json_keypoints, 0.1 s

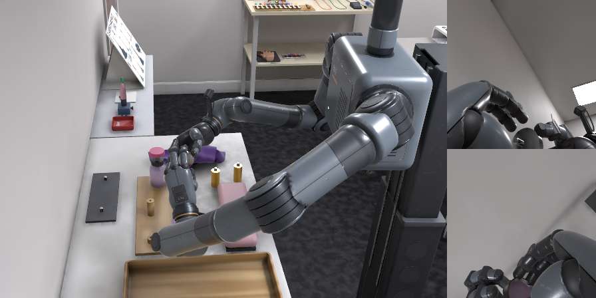R 505 -20 275, 1 100 0, 89 -1 -46, 33, tips 17 23 123, 26 71 124, 6 74 124, -14 42 56. L 503 1 270, -1 -100 0, -35 0 -94, 56, tips 17 -10 124, 27 -82 125, 6 -83 124, -13 -40 66. Base. Camera 439 1154 1002, -2 -86 -51, -100 1 2
{"right": {"points": [503.6, -140.0, 275.4, 481.2, -19.8, 286.9, 528.1, -20.3, 262.8], "thumb": [16.8, 23.0, 123.2], "index": [25.7, 70.8, 124.3], "middle": [5.6, 73.5, 124.5], "ring": [-13.5, 42.5, 56.3]}, "left": {"points": [503.9, 120.6, 270.3, 489.9, 0.7, 234.7, 516.0, 0.4, 305.8], "thumb": [16.9, -10.4, 123.8], "index": [26.8, -82.4, 124.7], "middle": [5.6, -82.9, 124.4], "ring": [-13.1, -40.1, 66.5]}, "base": [0.0, 0.0, 0.000]}

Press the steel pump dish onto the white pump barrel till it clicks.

{"right": {"points": [503.6, -140.0, 275.4, 487.7, -19.8, 283.6, 521.5, -20.2, 266.2], "thumb": [17.8, 48.0, 115.2], "index": [24.8, 59.0, 121.1], "middle": [5.6, 58.1, 119.5], "ring": [-13.3, 41.7, 56.7]}, "left": {"points": [504.2, 120.6, 270.1, 490.1, 0.7, 234.4, 516.3, 0.5, 305.8], "thumb": [16.6, -9.8, 123.9], "index": [27.0, -82.6, 124.7], "middle": [5.6, -82.6, 124.3], "ring": [-13.2, -40.1, 66.6]}}
